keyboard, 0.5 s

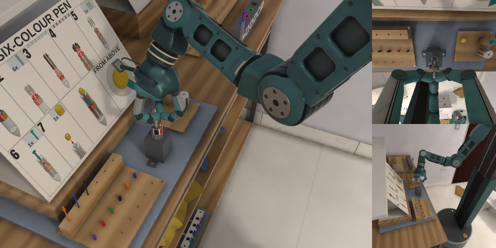R -57 615 602, 1 100 0, 81 -1 59, 1, tips 0 -8 136, 8 4 136, -8 4 136. Base. Camera 760, 0 73 69, 100 0 0

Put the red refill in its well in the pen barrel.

> z8 thumb 0 -7 3 index 9 6 5 middle -9 6 5
